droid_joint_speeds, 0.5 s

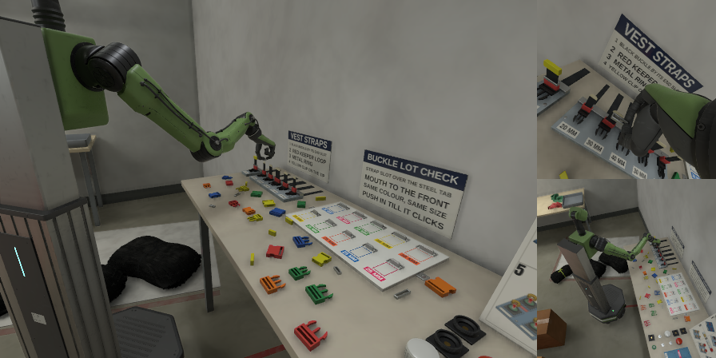R joints 31 27 75 -77 37, 613 -443 121, 1 -4 -100, 70 -71 3, 1, tips 18 35 106, 19 56 108, 7 45 63, -10 43 55. Torso joints 750. Base. Camera -563 -763 439, 92 24 -32, 26 -97 1

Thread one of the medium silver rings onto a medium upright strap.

[0.00, 0.00, 0.01, -0.01, 0.00, 1.00, 0.000, 0.000, 0.000, 0.000, 0.000, 0.000, 0.000, 0.000, 0.000, 0.000, 0.000, 0.000, 0.000, 0.101, -0.002, -0.081]
